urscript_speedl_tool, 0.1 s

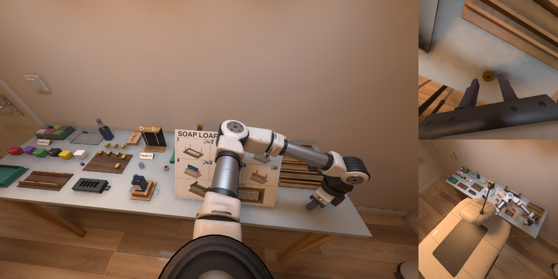R 415 585 253, -1 100 0, 83 1 55, 42. Base. Camera 1487, 0 68 73, 100 0 0

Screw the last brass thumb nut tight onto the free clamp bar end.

speedl(in_tool([-0.002, 0.003, 0.086, 0.00, 0.00, 0.00]), a=5)
rq_move(157)
set_base([0.000, 0.000, 0.00])
